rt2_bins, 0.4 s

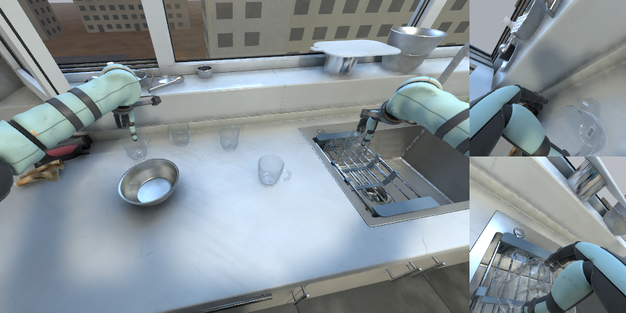R 674 -407 106, 0 1 -100, 95 -30 0, 58, tips 13 5 105, 18 76 106, 4 75 105. L 684 340 117, -10 12 -99, -73 -69 0, 81, tips 13 11 103, 18 -89 104, 3 -90 106. Base. Head 0 32. Camera 197 -1 475, 72 0 -70, 0 -100 0

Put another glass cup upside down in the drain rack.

0 126 127 104 130 128 130 118 128 128 128 128 128 128 128 128 128 128 129 110 128 130 129 0 128 128 128 128 128 128 128 128 128 128 128 128 128 128
